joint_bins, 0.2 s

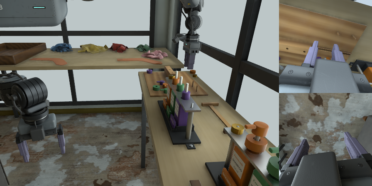R joints 7 -5 -37 91 0 -99 38, 391 24 751, 0 0 -100, 0 -100 0, 94. L joints 103 38 107 94 65 9 -147, 160 706 909, 0 -1 -100, 96 -26 0, 38. Torso joints 420. Base. Camera 938 128 1163, -85 34 -40, 37 93 1

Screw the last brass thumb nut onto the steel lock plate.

128 128 128 128 128 128 128 255 128 160 134 95 122 139 152 102 128 128 128 128
